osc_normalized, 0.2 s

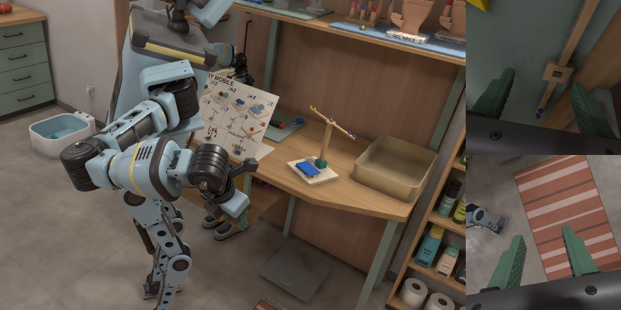R 116 -609 286, 39 25 -89, 55 -83 0, 42. L 508 587 37, 30 -36 -88, 77 64 0, 64. Base. Camera -103 -1287 900, 24 82 -53, 97 -23 8

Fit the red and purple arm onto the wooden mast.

[0.000, 0.000, 0.000, 0.000, 0.000, 0.000, 0.23, 0.001, -0.002, -0.042, 0.000, 0.000, 0.000, -0.17, 0.000, 0.000, 0.000]
